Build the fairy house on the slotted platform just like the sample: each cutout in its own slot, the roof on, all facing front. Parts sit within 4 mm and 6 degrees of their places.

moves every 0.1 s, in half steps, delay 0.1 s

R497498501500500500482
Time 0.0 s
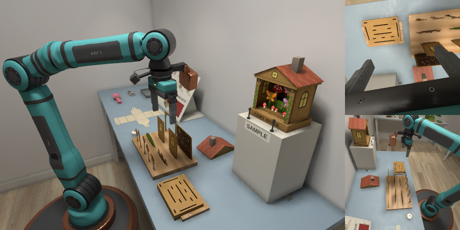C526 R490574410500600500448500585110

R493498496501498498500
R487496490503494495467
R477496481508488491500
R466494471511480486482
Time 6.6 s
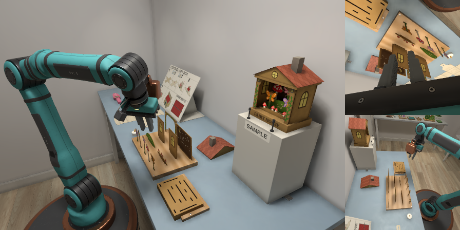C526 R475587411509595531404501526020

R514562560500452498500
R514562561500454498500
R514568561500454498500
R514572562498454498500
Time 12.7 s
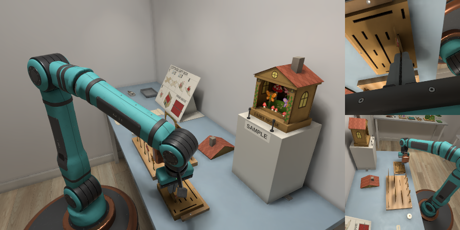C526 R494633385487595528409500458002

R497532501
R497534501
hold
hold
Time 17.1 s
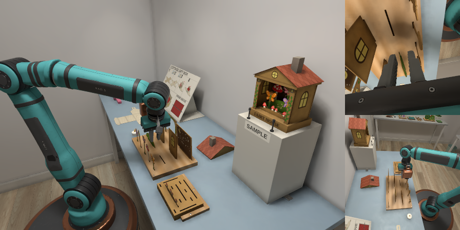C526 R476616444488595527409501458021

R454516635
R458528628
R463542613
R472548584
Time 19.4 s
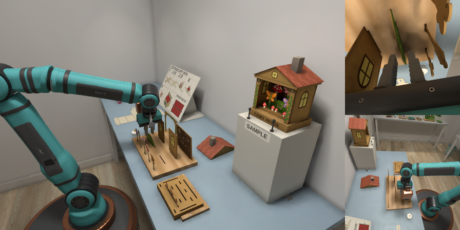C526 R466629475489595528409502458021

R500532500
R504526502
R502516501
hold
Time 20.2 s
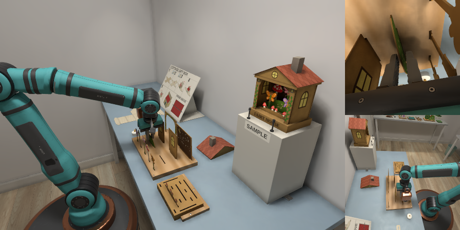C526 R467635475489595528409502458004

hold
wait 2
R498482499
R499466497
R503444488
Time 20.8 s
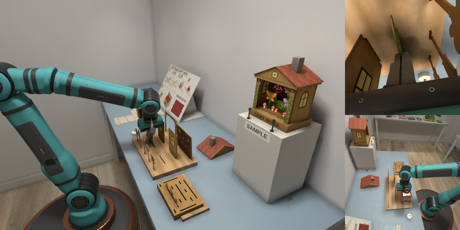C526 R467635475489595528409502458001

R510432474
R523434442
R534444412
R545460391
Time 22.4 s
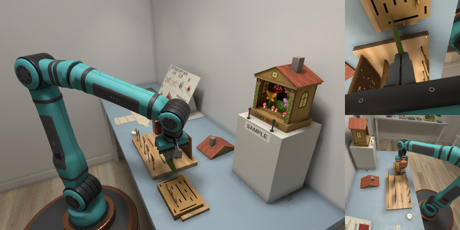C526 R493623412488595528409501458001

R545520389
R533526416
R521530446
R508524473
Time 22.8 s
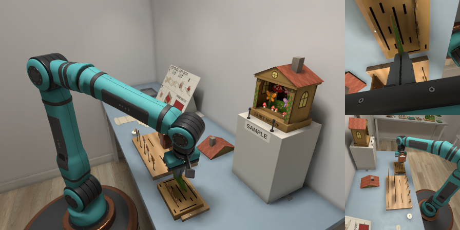C526 R501626394488595528409501458001

hold
hold
hold
hold
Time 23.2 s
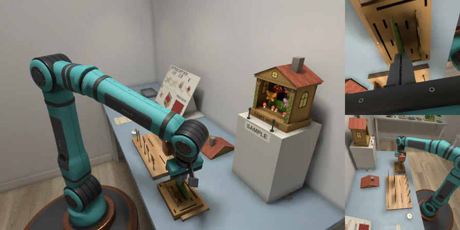C526 R502629390488595528409500458001

R497500501
R497502501
R497504501
R497506501
R497506501
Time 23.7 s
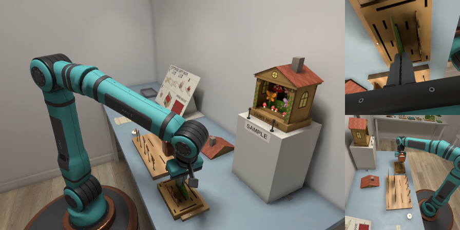C526 R502630390488595527409500458001

R497508501
R497512501
R497516501
R497522501
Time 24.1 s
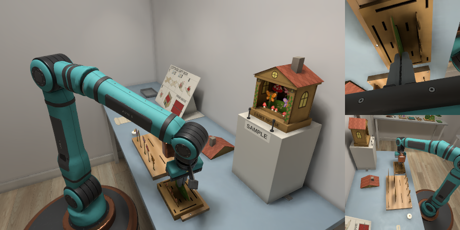C526 R502632390487595527409500458001

R497520501
R497514501
hold
hold
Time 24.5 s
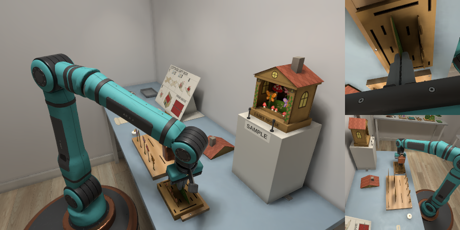C526 R502635390487595527409500458001

hold
R497498501500500500514
hold
hold
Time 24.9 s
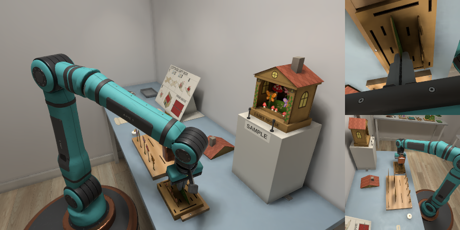C526 R502635390487595528409500458011

hold
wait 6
R497480501
R496460505
R481442522
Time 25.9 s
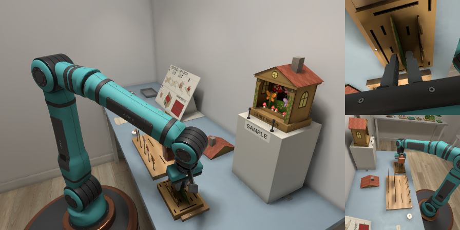C526 R502634390487595528409500458015

R464436543
R441442570
R425452589
R415462602
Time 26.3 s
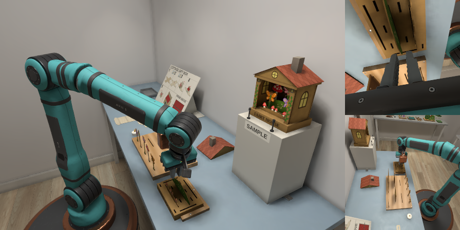C526 R497625398488595527409500458015

R411470604
R415476602
R420482595
R435492578
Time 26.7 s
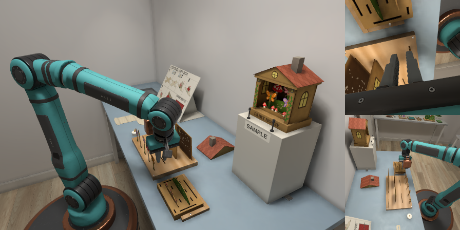C526 R485621412488595527409500458015

R451502557
R470506532
hold
hold
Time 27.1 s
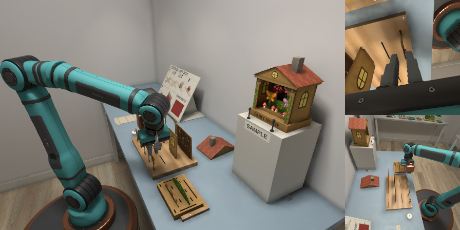C526 R476621423487595527409500458015

hold
hold
R498508499
R498518499
R498528499
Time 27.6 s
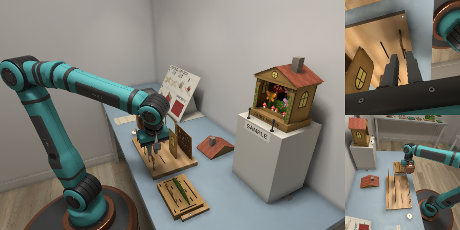C526 R475622423487595527409500458015

R500534500
R498534499
R497530501
R498520499
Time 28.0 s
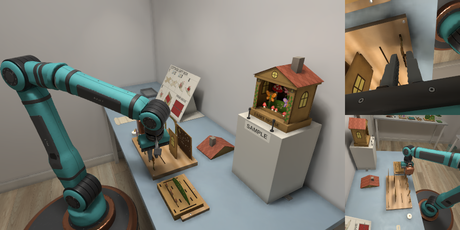C526 R475627423487595528409500458015

hold
R498502499
R497500501500500500485
R497498501
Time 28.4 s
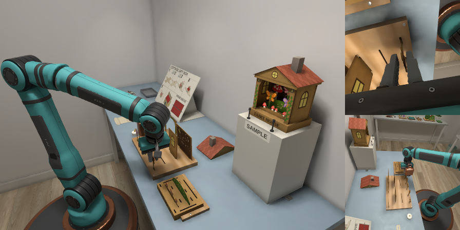C526 R475629423487595528409500458015

hold
hold
R498498499
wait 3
R498484499
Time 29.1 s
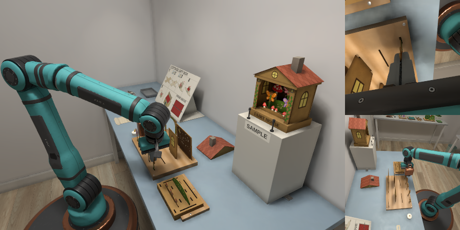C526 R475629423487595527409500458002

R501470498
R508456488
R517452473
R535458448
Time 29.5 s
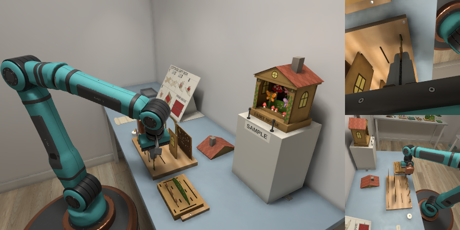C526 R476625422487595527409500458002

R551468424
R563478408
R567486399
R564494402
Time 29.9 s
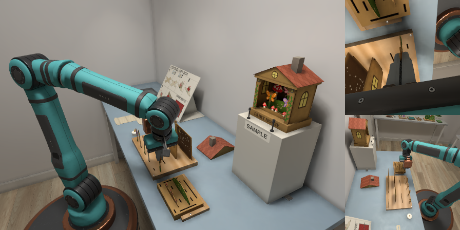C526 R484620411487595528409500458002

R558502413
R541514435
R525524461
hold
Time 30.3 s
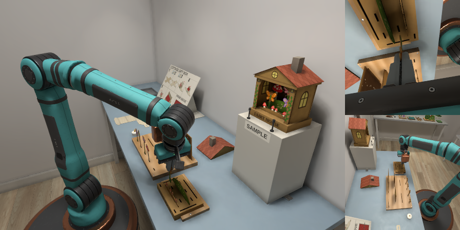C526 R494621397487595528409500458002

hold
R498502499
hold
hold
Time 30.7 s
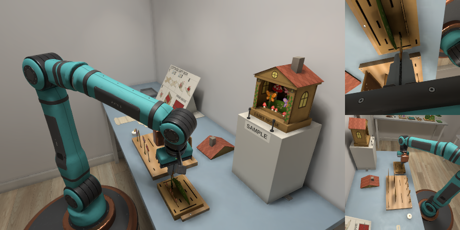C526 R494623396487595528409500458002

hold
R497502501
R497504501
R498508499
R498510499
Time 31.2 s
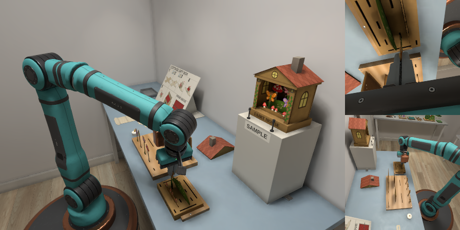C526 R494624396487595528409500458002

R498514499
R497518501
R497522501
R497522501
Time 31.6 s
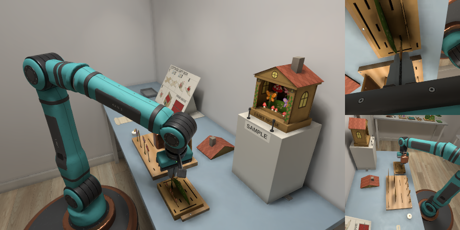C526 R494626396487595528409500458002

R497516501
hold
hold
hold
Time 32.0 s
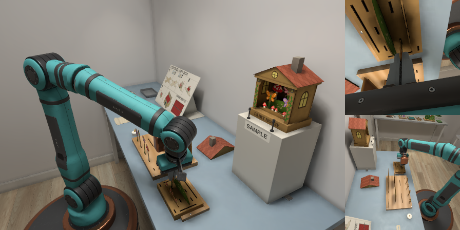C526 R494629396487595528409500458002

hold
R497498501500500500514
hold
hold
hold
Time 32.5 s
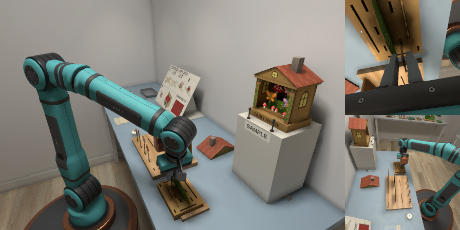C526 R494629396487595528409500458016

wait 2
R497480501
R496462505
R485446522
R474440545
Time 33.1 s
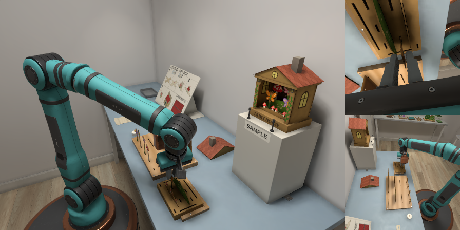C526 R494626396487595528409500458016

R458446575
R445458598
R436468614
R431476618
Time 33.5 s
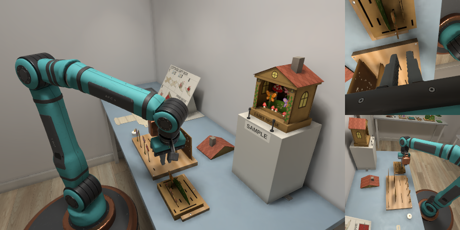C526 R489619406487595527409500458016

R432478621
R432480623
R432480623
R430482622
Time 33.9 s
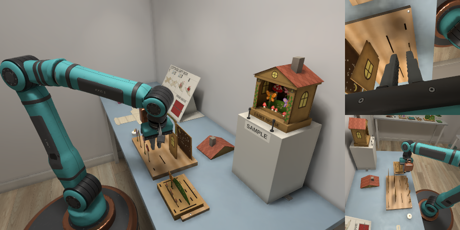C526 R477615428487595527409500458016

R430484622
R430486622
R431488624501500498500
R431492624
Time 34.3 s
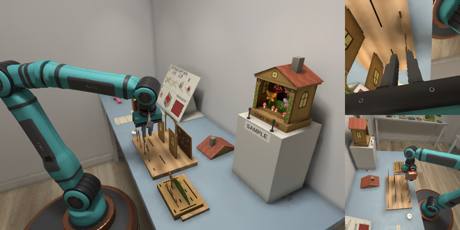C526 R467613447487596527409500458016

R432498623
R432506621
R436520614
R444532602
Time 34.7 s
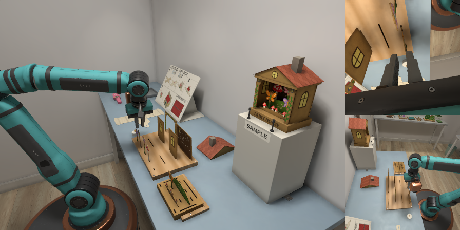C526 R457613465488596526409500458016

R458542575
R474542547
R487532523
hold
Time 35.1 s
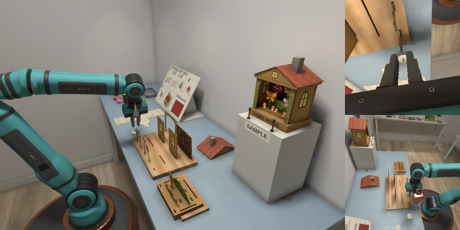C526 R449619479488596526409500458016

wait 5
R500500500
R501500498
hold
hold
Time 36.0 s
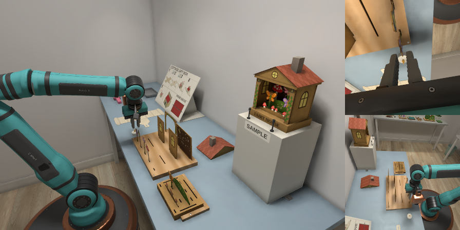C526 R449621480488596527409501458016

hold
R500510500
R500520500
R500530500
R498534499
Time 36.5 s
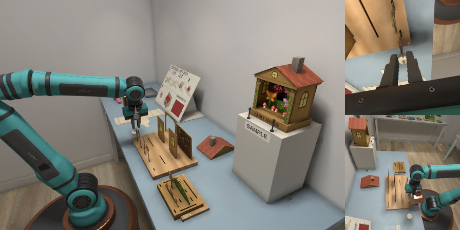C526 R449622480488596527409501458016

R498536499
R498532499
R498522499
hold
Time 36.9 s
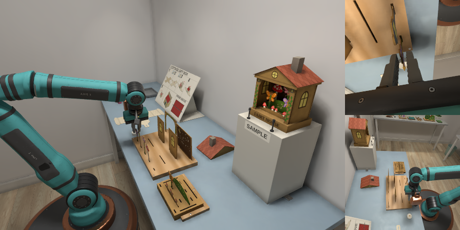C526 R449628480488596527409501458016

hold
R500498500500500500485
hold
hold
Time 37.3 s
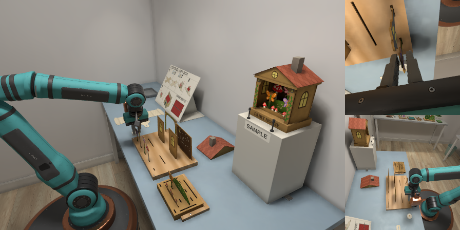C526 R449630480488596527409501458006

hold
hold
hold
R500482500
R500466500
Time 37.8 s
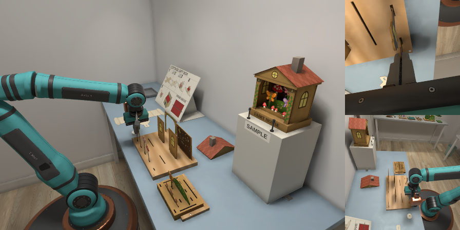C526 R449629480487596527409500458002

R500442500
R498422499
R499398497
R502382492
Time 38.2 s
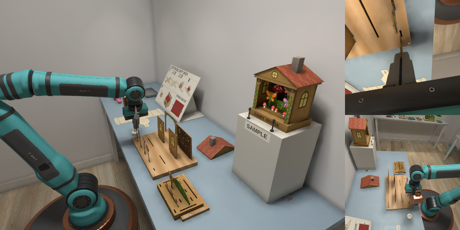C526 R449620480488596527409501458002

R515384467
R530396441
R546426411
R555452391
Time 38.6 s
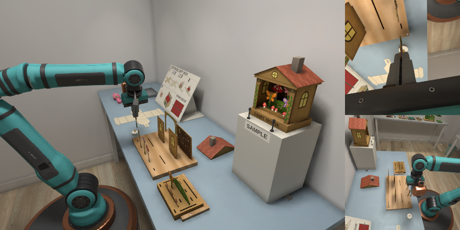C526 R452602474488595528409501458002

R561476379
R564490373
R565500371497500501500
R567504370
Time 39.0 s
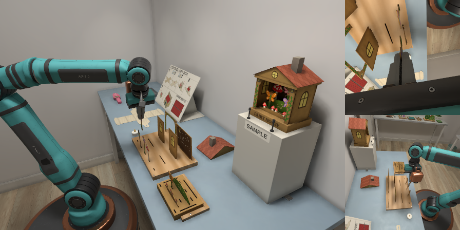C526 R461598458488595528409501458002

R567506370
R565506369
R565508369
R565508371
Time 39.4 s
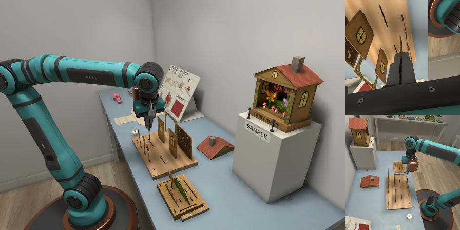C526 R473599435487595528409500458002

R565508371
R565506371
R565506371
R565510371
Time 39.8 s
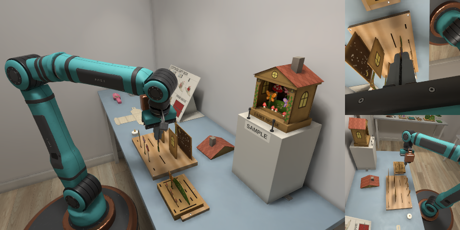C526 R484600415487595527409500458002

R565516371
R563526375
R559546382
R553566392
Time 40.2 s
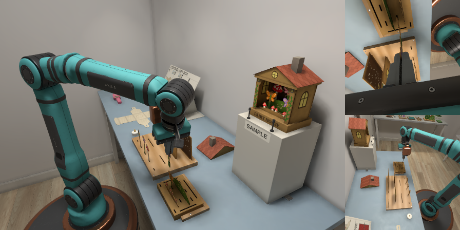C526 R494602395487595527409500458002

R542586416
R528596440
R515590467
R506572483
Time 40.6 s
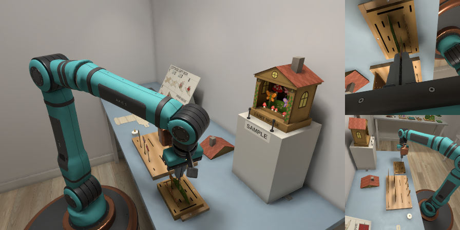C526 R501614383487595527409500458002

R501544494
hold
hold
R497500501
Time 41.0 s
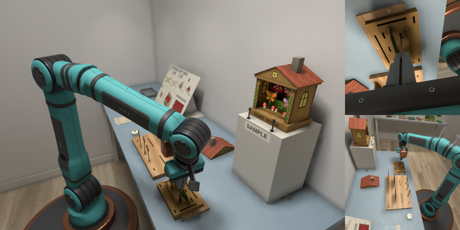C526 R502623380487596527409500458002

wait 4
R496496500
hold
hold
hold
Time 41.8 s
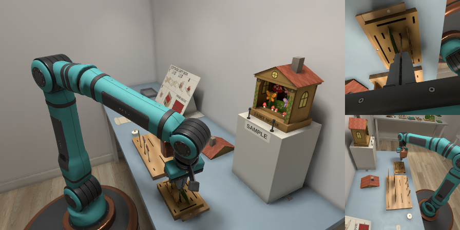C526 R502623380487596527409500458002

R497498501
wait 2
R497500501
R497502501
R497506501
R497508501
R497514501
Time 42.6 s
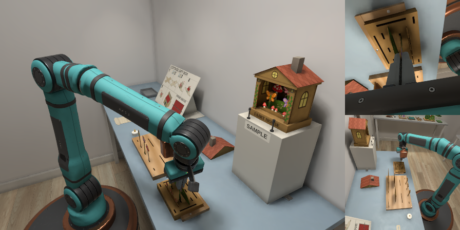C526 R502624380487596527409500458002

R497518501
R497522501
R497522501
R497516501
